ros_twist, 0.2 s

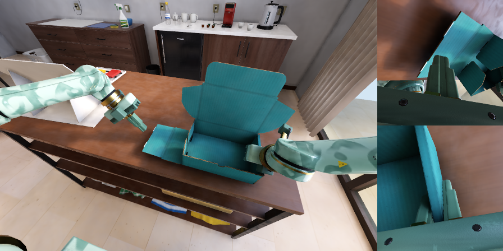R 509 -127 27, 53 8 -85, 1 -100 -8, 9. L 491 285 78, 2 -57 -82, 34 -77 54, 0. Base. Head 16 46. Camera 197 23 453, 67 19 -72, 28 -96 0

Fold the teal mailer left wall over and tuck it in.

right_twist: {linear: {x: 0.000, y: -0.007, z: 0.001}, angular: {x: 0.27, y: 0.01, z: 0.00}}
right_gripper: {position: 0.000}
left_twist: {linear: {x: 0.003, y: 0.053, z: -0.101}, angular: {x: -0.43, y: 0.37, z: 0.34}}
left_gripper: {position: 0.000}
cmd_vel: {linear: {x: 0.000, y: 0.000}, angular: {z: 0.00}}
head: {pan: 0.00, tilt: 0.00}
